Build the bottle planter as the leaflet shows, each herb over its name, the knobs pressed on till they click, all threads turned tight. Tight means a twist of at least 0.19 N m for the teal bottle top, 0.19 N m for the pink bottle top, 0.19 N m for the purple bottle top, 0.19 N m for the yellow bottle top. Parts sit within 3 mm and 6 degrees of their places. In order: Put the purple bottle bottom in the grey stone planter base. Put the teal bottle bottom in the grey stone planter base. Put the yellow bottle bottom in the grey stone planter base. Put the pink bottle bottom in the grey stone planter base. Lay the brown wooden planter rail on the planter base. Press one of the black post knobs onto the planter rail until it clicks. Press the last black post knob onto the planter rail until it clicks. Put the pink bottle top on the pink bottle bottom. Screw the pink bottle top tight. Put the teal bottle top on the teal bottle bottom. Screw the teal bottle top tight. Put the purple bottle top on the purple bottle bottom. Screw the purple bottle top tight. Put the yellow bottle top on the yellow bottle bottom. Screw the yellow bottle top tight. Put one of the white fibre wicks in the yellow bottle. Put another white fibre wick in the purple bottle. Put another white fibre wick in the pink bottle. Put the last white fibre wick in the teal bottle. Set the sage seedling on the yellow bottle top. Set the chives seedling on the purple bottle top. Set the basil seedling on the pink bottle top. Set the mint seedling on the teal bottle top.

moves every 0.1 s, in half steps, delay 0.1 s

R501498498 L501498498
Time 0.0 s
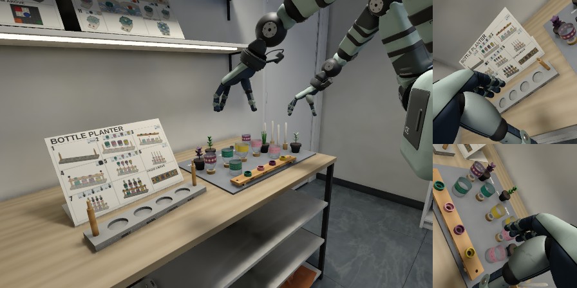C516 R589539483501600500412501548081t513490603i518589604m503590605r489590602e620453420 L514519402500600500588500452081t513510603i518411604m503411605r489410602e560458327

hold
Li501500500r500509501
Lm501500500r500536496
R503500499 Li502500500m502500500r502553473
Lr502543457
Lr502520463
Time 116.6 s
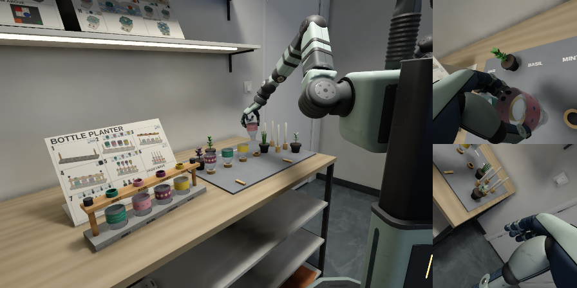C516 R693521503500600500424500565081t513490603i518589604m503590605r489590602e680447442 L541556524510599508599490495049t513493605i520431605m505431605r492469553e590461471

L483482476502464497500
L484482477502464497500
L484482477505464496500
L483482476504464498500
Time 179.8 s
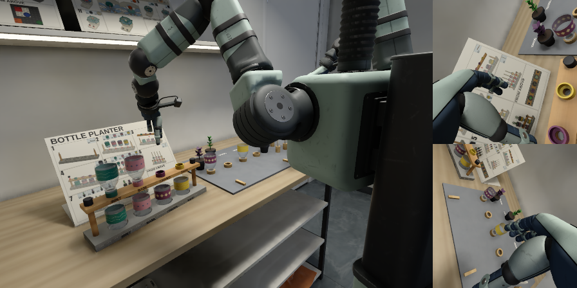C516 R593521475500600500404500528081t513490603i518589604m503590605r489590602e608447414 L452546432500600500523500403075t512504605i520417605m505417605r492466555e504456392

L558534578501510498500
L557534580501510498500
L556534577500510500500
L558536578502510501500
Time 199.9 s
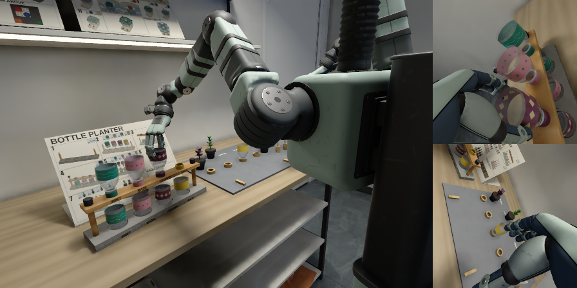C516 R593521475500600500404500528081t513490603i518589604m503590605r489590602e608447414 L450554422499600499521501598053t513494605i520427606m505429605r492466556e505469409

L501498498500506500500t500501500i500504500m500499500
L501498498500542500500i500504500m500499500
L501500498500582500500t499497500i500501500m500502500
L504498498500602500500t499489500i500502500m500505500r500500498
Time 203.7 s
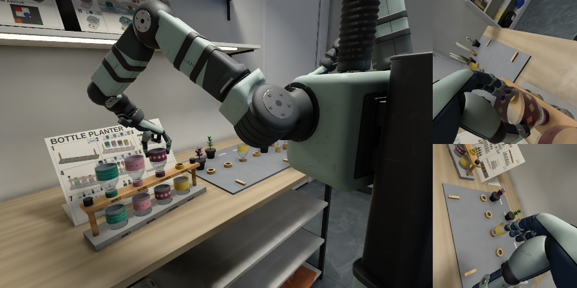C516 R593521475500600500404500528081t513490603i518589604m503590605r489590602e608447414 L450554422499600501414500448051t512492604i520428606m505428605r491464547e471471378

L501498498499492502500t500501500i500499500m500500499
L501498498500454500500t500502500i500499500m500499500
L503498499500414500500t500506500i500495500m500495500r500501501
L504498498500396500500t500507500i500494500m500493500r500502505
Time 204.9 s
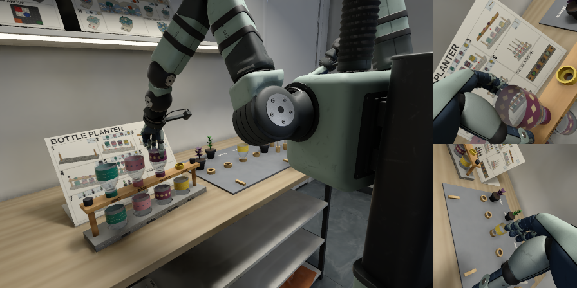C516 R593521475500600500404500528081t513490603i518589604m503590605r489590602e608447414 L450554421499600499568500426065t513499604i520422606m505421605r492466555e506452385

L500500500503396499500e564522551
L498498499500392500500e528518536
L499498497500390500500e497518529
L501500498502390501500e477524533
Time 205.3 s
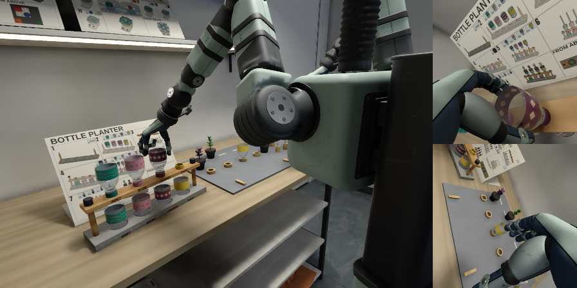C516 R594521475500600500404500528081t513490603i518589604m503590605r489590602e608447414 L450554421499600499600501495065t513499604i520422606m505421605r492466555e520456397

L500500500502388501500
L500500500501390498500
L501500498501390498500
L501500496501388498500m500499500
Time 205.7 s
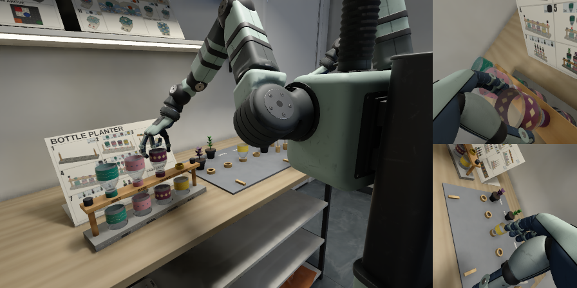C516 R594521475500600500404500528081t513490603i518589604m503590605r489590602e608447414 L450554422499600500572501570065t513499604i520422606m505423605r492466555e514462404

L501500496500390500500
L502500497500422500500
L502500497500470500500
hold
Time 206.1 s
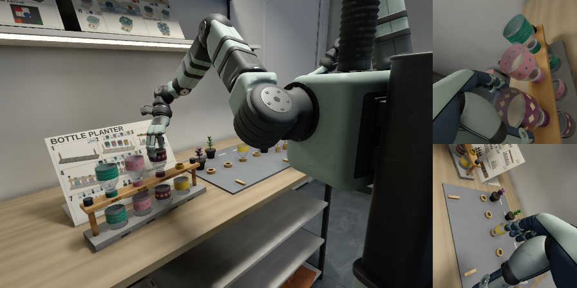C516 R593521475500600500404500528081t513490603i518589604m503590605r489590602e608447414 L450554422499600499506501600065t513499604i520422606m505422605r492466555e502471409

L504498498500500500500
hold
Lt500499500i500499500m500501500
Lt500496500i500503500m500504500
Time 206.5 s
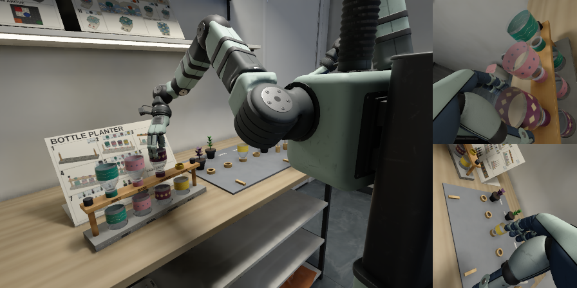C516 R594521475500600500404500528081t513490603i518589604m503590605r489590602e608447414 L450554422499600499503501600065t513499604i520422606m505422605r492466555e501471409

L498498499t500495500m500505500
Lt500495500i500503500m500505500
Lt500495500i500503500m500505500
Lt500495500i500504500m500505500
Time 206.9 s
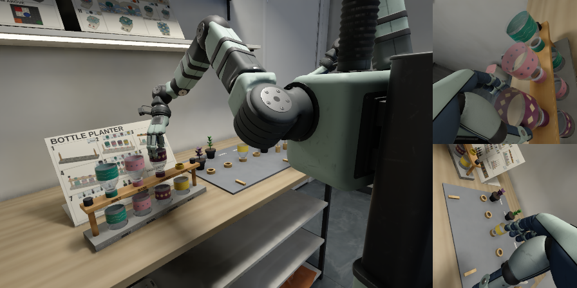C516 R593521475500600500404500528081t513490603i518589604m503590605r489590602e608447414 L450554422499600499503501600057t513495604i520424606m505426605r492466555e501471409

Lt500495500m500505500
Lt500501500i500504500m500499500
Li500504500m500499500
L501500498500530500500i500504500
L501500498500574500500t500495500i500501500m500502500
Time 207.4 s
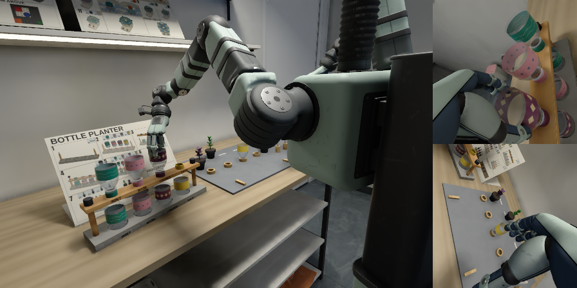C516 R593521475500600500404500528081t513490603i518589604m503590605r489590602e608447414 L449554422499600499506501600053t513494604i520430606m505428605r492466555e501471409

L504498498500600500500t500488499i500503499m500505499r500500498
L504496498500604500500t500483499i499506500m500508499
L502498497500604500500i499507500m500508499r500500497
L501498496500604500500t499484498i499509499m500510498e544468467
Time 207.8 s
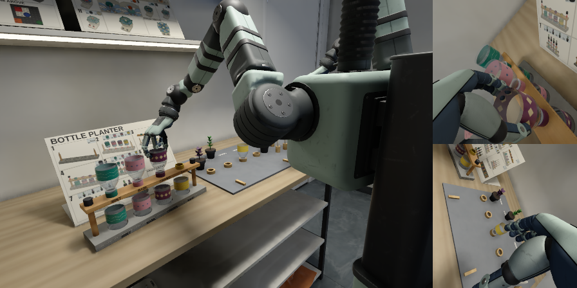C516 R594521475500600500404500528081t513490603i518589604m503590605r489590602e608447414 L450554422499600500571501570049t514491605i520430606m505429605r492466554e512463405

L501498496500606500500t498484498r500500498
L501498496499606502500r500500498
L498498496499606502500t498483498m500509499r500500498
L498498496500604500500
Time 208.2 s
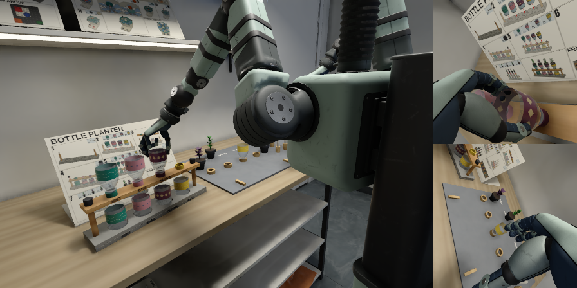C516 R594521475500600500404500528081t513490603i518589604m503590605r489590602e608447414 L450554422499600499599501489048t514492605i520431605m505430605r492466551e516454393

L499500494500606500500r500500498e428476424
L496500495500606500500e436492449
L496498495498604499500e433504464
L496498495499606502500t497483498r500499498
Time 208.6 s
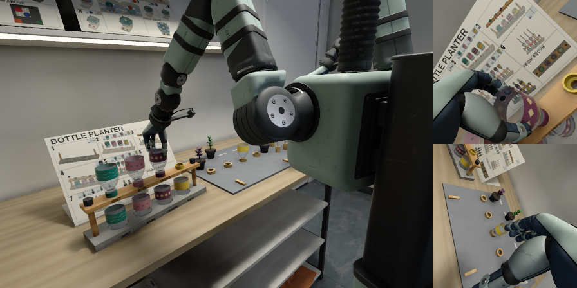C516 R594521475500600500404500528081t513490603i518589604m503590605r489590602e608447414 L450555422500600499570500429048t515491605i520431605m505430605r492466549e506451383

L496500495500608500500
L496498495500608500500
L496498492500590500500
L496500495500568500500r500499500
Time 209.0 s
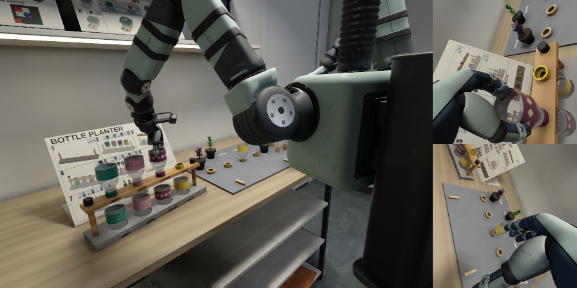C516 R593521474500600500404500528081t513490603i518589604m503590605r489590602e608447414 L450554422499600500500500400048t514491605i520431605m505430606r492465547e488455373

L496500495498552499500
L498498496498550499500
L498500496500548500500
L498500496500548500500t495484498
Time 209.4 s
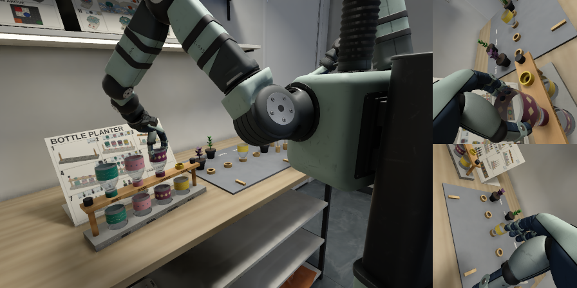C516 R593521475500600500404500528081t513490603i518589604m503590605r489590602e608447414 L450554422499600500461499408048t516491605i520431605m505430606r492464547e480460372

L501498498500494500500
Lt492484497i500509500m501509498
hold
hold
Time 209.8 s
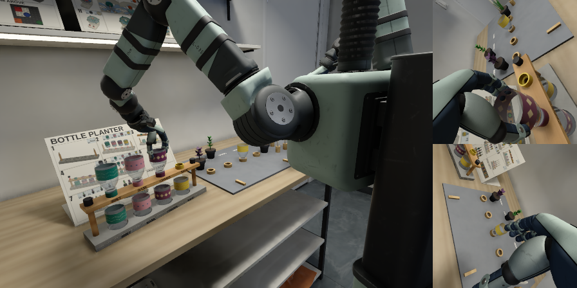C516 R593521474500600500404500528081t513490603i518589604m503590605r489590602e608447414 L451554422499600500460500408048t512491605i520431605m505430606r492464547e479461372

hold
L498498499500518500500t498483498i499507499
L499498497499532502500
L499498497499526502500
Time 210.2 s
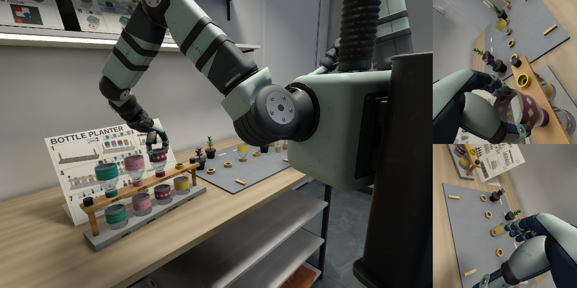C516 R593521475500600500404500528081t513490603i518589604m503590605r489590602e608447414 L450555422499600501453500412048t515492604i520431605m505430605r492464547e478462372

hold
Lt492483497
hold
Lt494487499i500506500m501506499
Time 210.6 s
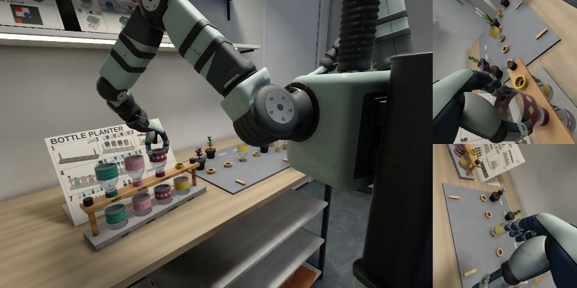C516 R593521475500600500404500528081t513490603i518589604m503590605r489590602e608447414 L450554422499600500447499415048t516491605i519431605m505430605r492464547e477463373

L501498498t498496500i500502500m500502500
Lt500501500i500499500m500500501
Lm500499500
Lt499501500
Lt499501500i500499500m500499499
Lt499503500i500497500m500497500
L503498499500502500500t498507500i500493500m500493500r500501502
Lt497507500m501494500r500501504
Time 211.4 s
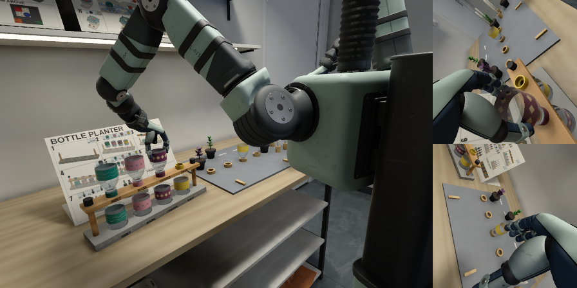C516 R593521475500600500404500528081t513490603i518589604m503590605r489590602e608447414 L450554422499600500446499416054t517494605i520428605m504427605r492464547e477463373

Lt497504500r500502505
Lr500501505
Lt498500500r500500504
hold
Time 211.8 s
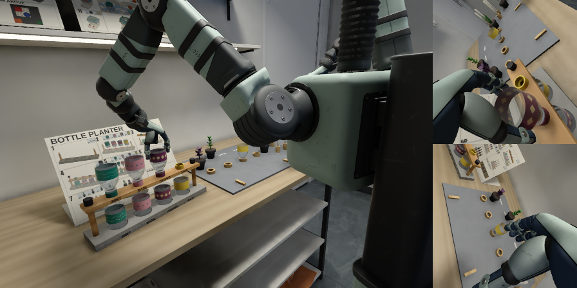C516 R593521475500600500404500528081t513490603i518589604m503590605r489590602e608447414 L450554422499600500445499416066t514500605i520422605m505422605r492466553e477463373

hold
L504498498r500500501
hold
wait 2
L503466499t500504500i500496500m500496500
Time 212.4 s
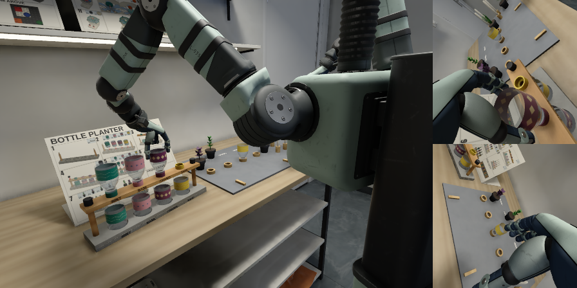C516 R593521475500600500404500528081t513490603i518589604m503590605r489590602e608447414 L450554422499600500445499416066t513500605i520422605m505422605r492466555e477463373

L504436501
L511436505500498500500
L515454513
L526466530498496499500
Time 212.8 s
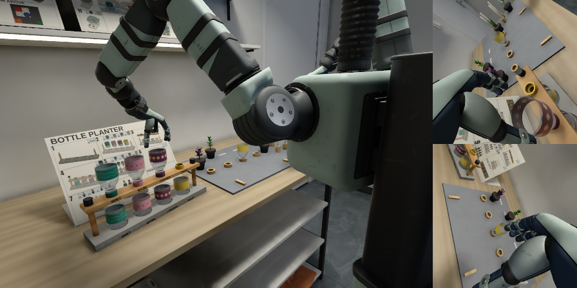C516 R593521474500600500404500528081t513490603i518589604m503590605r489590602e608447414 L452544423499600500446500416074t513504605i520418605m505418605r492466555e481459370

L539470546
L554480563500496500500
L566490574500496500500
L569502576500494500500
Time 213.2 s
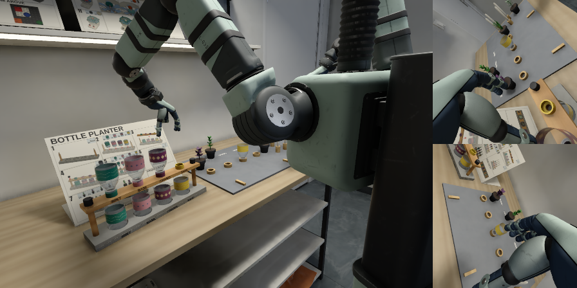C516 R593521475500600500404500528081t513490603i518589604m503590605r489590602e608447414 L460539434499600499448499414074t513504605i520418605m505418605r492466555e486456373

L568510578501494498500
L566516577503496499500
L565520578502496501500
L565522576500494500500
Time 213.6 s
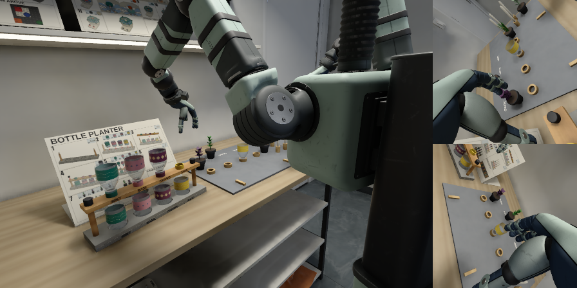C516 R593521475500600500404500528081t513490603i518589604m503590605r489590602e608447414 L475542452500600499451499413074t513504605i520418605m505418605r492466555e493456383

L563524575501494498500
L565526576503496499500
L565528576502494501500
L565528576500494500500
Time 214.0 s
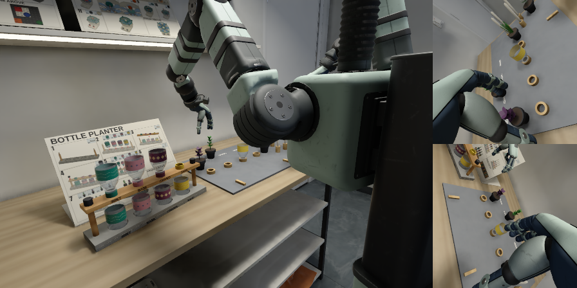C516 R593521475500600500404500528081t513490603i518589604m503590605r489590602e608447414 L489547468500600499455499411074t513504605i520418605m505418605r492466555e498460394

L564530573500496500500
L562532572503496499500
L561532573503494499500
L562534572500494500500
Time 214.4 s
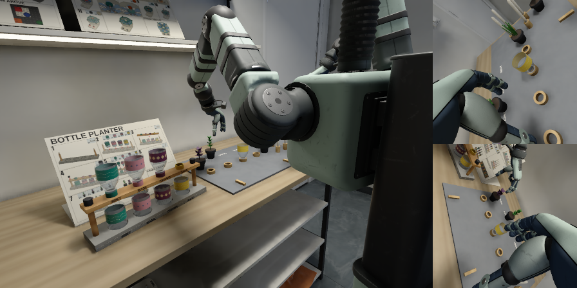C516 R594521475500600500404500528081t513490603i518589604m503590605r489590602e608447414 L503555485500600499458499409074t513504605i520418605m505418605r492466555e505467406

L562534572500494500500
L561536571
L560536572503496499500
L560536572503494499500
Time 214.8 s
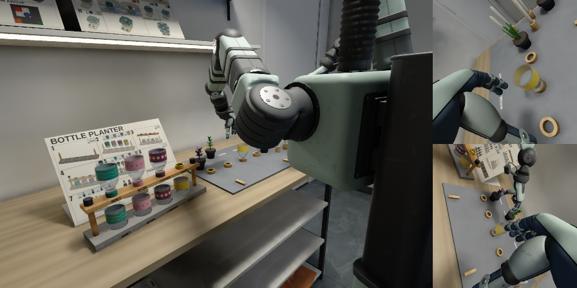C516 R594521475500600500404500528081t513490603i518589604m503590605r489590602e608447414 L516563501501600498462499408074t513504605i520418605m505418605r492466555e511478417

L559536569502494501500
L553534561500496500500
L542526548500496500500
L524514526
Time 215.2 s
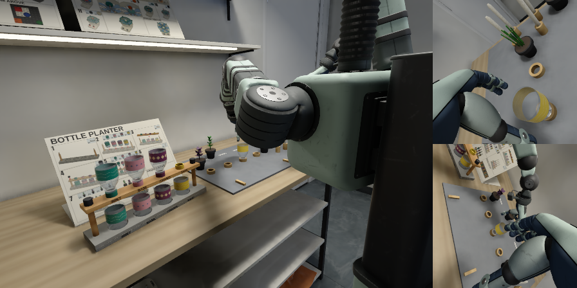C516 R594521475500600500404500528081t513490603i518589604m503590605r489590602e608447414 L529571516501600498465499406074t513504605i520418605m505418605r492466555e517494426

L507504507
L499498497503500499500
hold
hold
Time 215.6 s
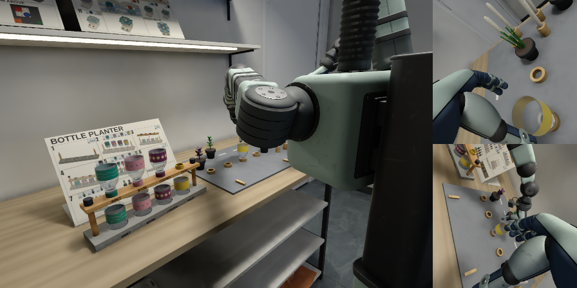C516 R594521475500600500404500528081t513490603i518589604m503590605r489590602e608447414 L531572518501600499466499406074t513504605i520418605m505418605r492466555e518500428

hold
hold
L496498495
L495498494
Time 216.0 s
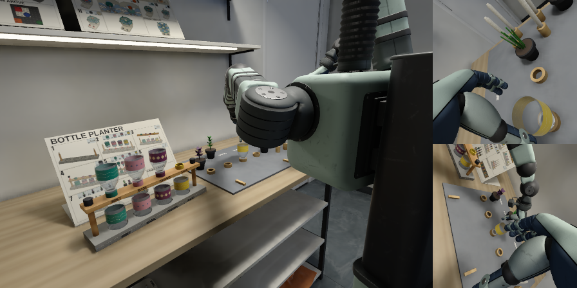C516 R594521475500600500404500528081t513490603i518589604m503590605r489590602e608447414 L531572518501600499466499406074t513504605i520418605m505418605r492466555e518500428

hold
hold
hold
L499510497t500498500i500503500m500503500
L499524497t500496500i500505500m500505500
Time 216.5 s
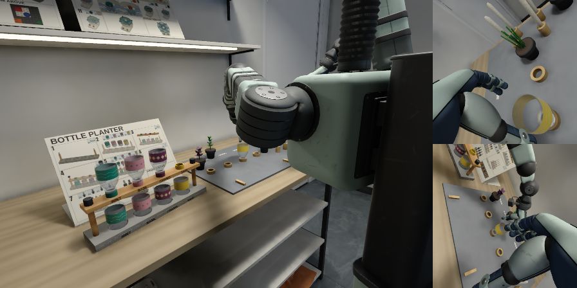C516 R594521475500600500404500528081t513490603i518589604m503590605r489590602e608447414 L530572518501600499466499406074t513504605i520418605m505418605r492466555e518499428

L499530497t500496500i500505500m500505500
L499532497t500496500i500505500m500505500
L499528497t500496500i500505500m500505500
L499524497t500496500i500505500m500505500
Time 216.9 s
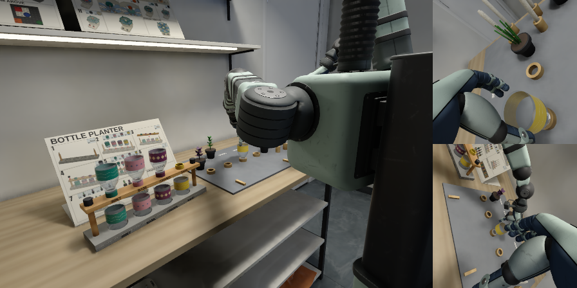C516 R594521475500600500404500528081t513490603i518589604m503590605r489590602e608447414 L530579518501600499466499406062t513499605i520425605m505424605r492466555e518505429

L498516496t500496500i500505500m500505500
L498510496t500496500i500505500m500505500
Lt500496500i500505500m500505500
Lt500501500i501500500m500505500
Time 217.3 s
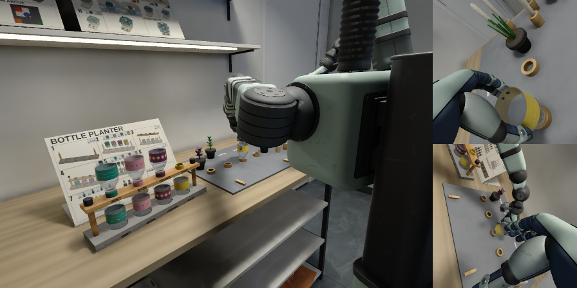C516 R594521475500600500404500528081t513490603i518589604m503590605r489590602e608447414 L530582518501600499466499406053t513495605i520430605m505430605r492466555e518507430

Lt500499500i500501500m500501500
Lt500492500i500503500m500502499r500500499
Lt500485500i499506500m500504499r500500497
Lt501484499i499507499m500506498
